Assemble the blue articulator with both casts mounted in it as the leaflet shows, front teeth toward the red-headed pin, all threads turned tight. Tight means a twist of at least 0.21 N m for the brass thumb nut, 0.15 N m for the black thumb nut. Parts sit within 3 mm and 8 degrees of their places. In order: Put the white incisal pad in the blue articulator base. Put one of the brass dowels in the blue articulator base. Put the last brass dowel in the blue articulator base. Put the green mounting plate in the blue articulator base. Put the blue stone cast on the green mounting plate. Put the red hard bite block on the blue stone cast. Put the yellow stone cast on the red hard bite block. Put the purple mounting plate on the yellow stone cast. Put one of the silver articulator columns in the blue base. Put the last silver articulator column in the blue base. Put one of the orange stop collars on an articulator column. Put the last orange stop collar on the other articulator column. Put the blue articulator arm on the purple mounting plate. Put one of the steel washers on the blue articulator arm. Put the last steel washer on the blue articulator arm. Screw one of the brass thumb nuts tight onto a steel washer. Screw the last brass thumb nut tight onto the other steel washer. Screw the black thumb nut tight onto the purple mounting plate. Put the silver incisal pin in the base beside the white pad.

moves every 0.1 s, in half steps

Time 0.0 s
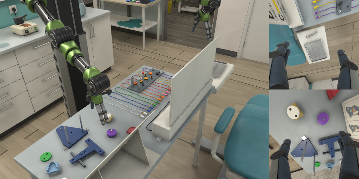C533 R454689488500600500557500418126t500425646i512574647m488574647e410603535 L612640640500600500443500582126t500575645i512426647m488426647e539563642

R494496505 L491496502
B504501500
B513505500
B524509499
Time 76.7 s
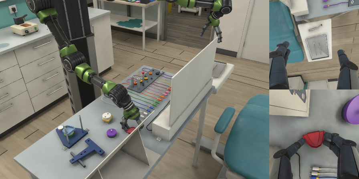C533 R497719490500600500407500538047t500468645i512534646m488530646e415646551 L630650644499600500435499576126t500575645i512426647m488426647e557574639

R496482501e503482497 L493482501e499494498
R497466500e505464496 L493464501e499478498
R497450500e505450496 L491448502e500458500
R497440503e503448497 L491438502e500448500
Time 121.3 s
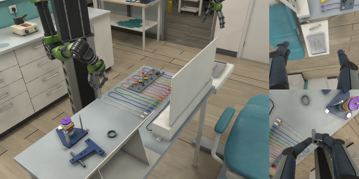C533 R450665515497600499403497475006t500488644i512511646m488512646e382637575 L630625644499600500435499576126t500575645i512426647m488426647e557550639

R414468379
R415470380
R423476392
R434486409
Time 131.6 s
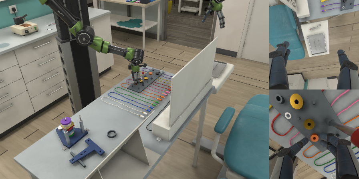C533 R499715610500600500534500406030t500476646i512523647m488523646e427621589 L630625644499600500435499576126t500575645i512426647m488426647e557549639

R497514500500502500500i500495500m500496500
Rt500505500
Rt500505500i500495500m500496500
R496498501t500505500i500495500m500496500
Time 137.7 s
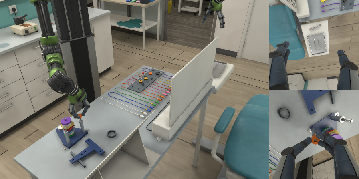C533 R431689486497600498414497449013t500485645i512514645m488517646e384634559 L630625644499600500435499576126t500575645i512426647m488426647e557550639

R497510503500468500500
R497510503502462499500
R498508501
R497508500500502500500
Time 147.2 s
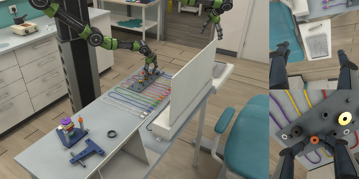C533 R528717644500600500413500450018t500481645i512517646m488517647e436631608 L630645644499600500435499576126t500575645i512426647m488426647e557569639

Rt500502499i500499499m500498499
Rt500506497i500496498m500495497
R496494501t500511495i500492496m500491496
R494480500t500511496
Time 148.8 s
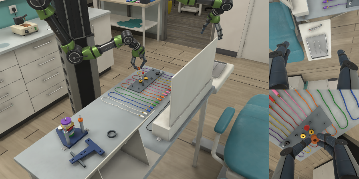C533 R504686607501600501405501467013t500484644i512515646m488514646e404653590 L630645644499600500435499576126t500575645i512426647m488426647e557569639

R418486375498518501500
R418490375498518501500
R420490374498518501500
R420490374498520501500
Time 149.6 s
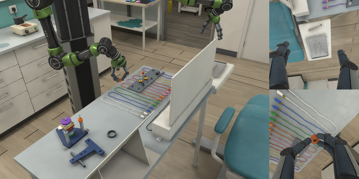C533 R475682561501600500400501491013t500484644i512515646m488514646e380658584 L630645644499600500435499576126t500575645i512426647m488426647e557570639

R421490372498520501500
R420490374498518501500
R421490372498518501500
R418490372498520501500
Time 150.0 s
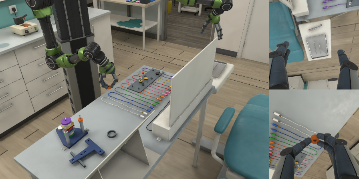C533 R461680539501600500400501503013t500484644i512515646m488514646e377658583 L630645644499600500435499576126t500575645i512426647m488426647e557570639

R420490371498520501500
R420490371498518501500
R420490374498518501500
R418490372498518501500
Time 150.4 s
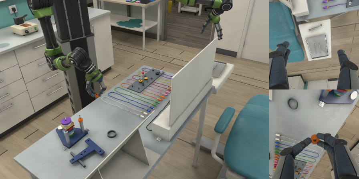C533 R447679516500600501401500515013t500484644i512515646m488514646e379658579 L630645644499600500435499576126t500575645i512426647m488426647e557570639

R418490372498518501500
R420490374498516501500
R420490374498516501500
R420488374500514500500
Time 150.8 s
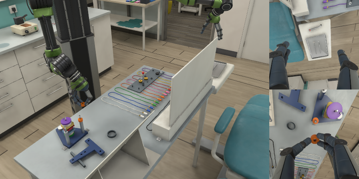C533 R433677493500600500403500525013t500484644i512515646m488514646e381656569 L630645644499600500435499576126t500575645i512426647m488426647e557570639

R421490375500514500500
R427496388498512501500
R436504405498510501500
R453516430
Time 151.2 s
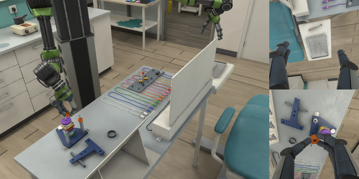C533 R420676472500600501405500532013t500484644i512515646m488514646e381653555 L630645644499600500435499576126t500575645i512426647m488426647e557570639

R467526452497504500500
R482536476
R491538489
R496528498500502500500
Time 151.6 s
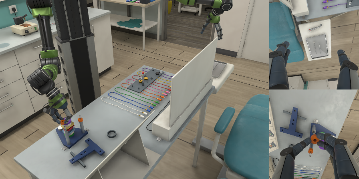C533 R416682466500600500406500534013t500484644i512515646m488514646e380652552 L630645644499600500435499576126t500575645i512426647m488426647e557570639

hold
hold
hold
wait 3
R500502500500500503500
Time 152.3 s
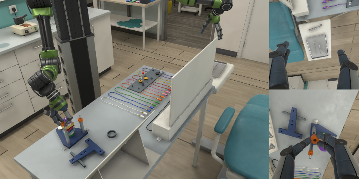C533 R416684466500600500406500535013t500484644i512515646m488514646e380652553 L630645644499600500435499576126t500575645i512426647m488426647e557570639

R500504500502500506500
R502508499504500507500
R500510497
R499510498503500503500
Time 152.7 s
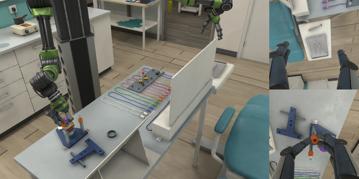C533 R416685465496600502406496535013t500484644i512515646m488514646e381651552 L630645644499600500435499576126t500575645i512426647m488426647e557570639

R497506500
R497504503
R497504503
R497506500
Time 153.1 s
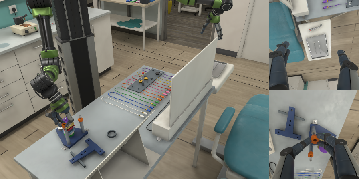C533 R416686465496600503406495535013t500484644i512515646m488514646e381651551 L630645644499600500435499576126t500575645i512426647m488426647e557570639

R497506500
R497508500
R497510500
R497510500
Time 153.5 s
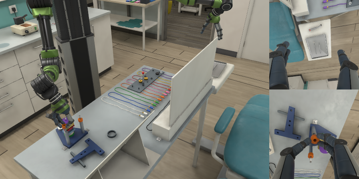C533 R416688465496600503406495535013t500484644i512515646m488514646e381651552 L630645644499600500435499576126t500575645i512426647m488426647e557570639

R497508500
R496508501500492500500
R497510500500480500500
R497510500500468500500
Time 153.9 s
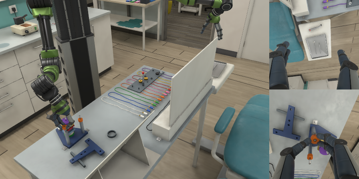C533 R416689465496600503405495530013t500484644i512515646m488514646e381651551 L630645644499600500435499576126t500575645i512426647m488426647e557570639

R497510500500462500500
R497508500
R497508500499500498500
R497510500499524498500
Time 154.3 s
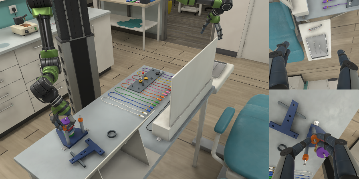C533 R416691466495600502401495516013t500485644i512515645m488514646e381651550 L630645644499600500435499576126t500575645i512426647m488426647e557570639

R496512498500538500500
R496514498500534500500
R497510500500520500500
R497510500
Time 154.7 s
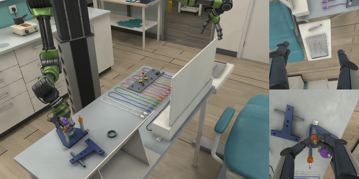C533 R416693465496600503406495534013t500484644i512515646m488514646e381652553 L630645644499600500435499576126t500575645i512426647m488426647e557570639

R497510500
R497510500
R497510500
R497508500
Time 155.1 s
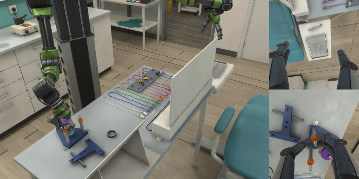C533 R416695465496600503406495535013t500484644i512515646m488514646e381652553 L630645644499600500435499576126t500575645i512426647m488426647e557570639

hold
hold
hold
R497500500500502500500t500506498i500493498m500494498
Rt500502499i500498499m500498499
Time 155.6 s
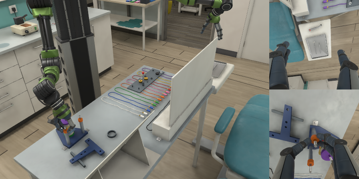C533 R416695465496600503407495535013t500484644i512515646m488514646e381652553 L630645644499600500435499576126t500575645i512426647m488426647e557570639

Rt500499500i500501500m500501500
R497496500t500498500i500502500m500502500
R497478500t500497500i500503500m500503500
R499456498499502498500t500500499i500500499m500501500
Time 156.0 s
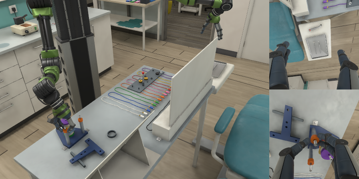C533 R416693465496600503407495536019t500482644i512517646m488517646e381652553 L630645644499600500435499576126t500575645i512426647m488426647e557570639

R509442495499508498500t500496500i500505500m500506500
R519440491499512498500t500486501i500514501m500515500
R537456484500516497500i500515501
R551478477500518497500t500488501
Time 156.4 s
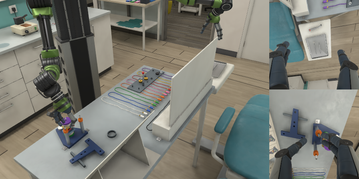C533 R421684463497600502410497543042t500470645i512529646m488530646e383651550 L630645644499600500435499576126t500575645i512426647m488426647e557570639

R572510467499524498500m500505500
R585538461499530498500
R587564459497532497500i500501500
R578580464496532495500
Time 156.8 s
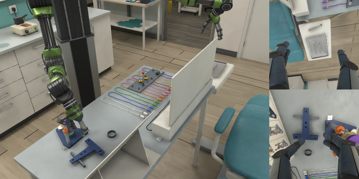C533 R436692456498600503419497558049t500466645i512532646m488532646e389647545 L630645644499600500435499576126t500575645i512426647m488426647e557570639

R557594474495530497500
R537598484495526497500
R516586494496518498500
R504566499
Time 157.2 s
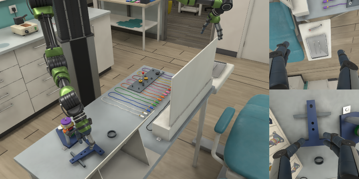C533 R443708453500600501428499570049t500466645i512532646m488532646e393645543 L630645644499600500435499576126t500575645i512426647m488426647e557569639

R498538501
hold
hold
hold
hold
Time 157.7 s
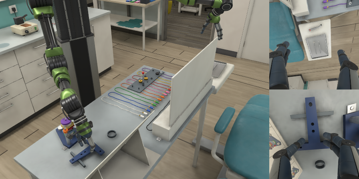C533 R443711453500600500429500570049t500466645i512532646m488532646e393645543 L630645644499600500435499576126t500575645i512426647m488426647e557570639

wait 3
R497510500
R498522501
R498526501
R498524501t500504500i500496500m500497500
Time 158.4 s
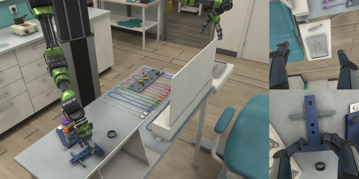C533 R443715453500600500429500570049t500466645i512532646m488532646e394645542 L630645644499600500435499576126t500575645i512426647m488426647e557570639

R497514500500502500500t500511500i500488500m500489500
Rt500511500
Rt500503500i500498500m500498500
Rt500509497i500494498m500493498
Rt500518493i500488496m500486496
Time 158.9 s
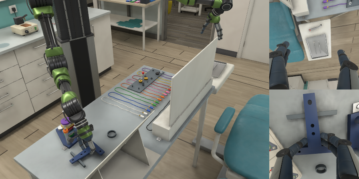C533 R443716453500600500429500571033t500475645i512524646m488526646e394645542 L630645644499600500435499576126t500575645i512426647m488426647e557570639

Rt500522491i500483494m500482494
Ri500484495m500483495
R498496501499498498500t500521493i500483495m500481495
R497484503499492498500
R497468503499482498500
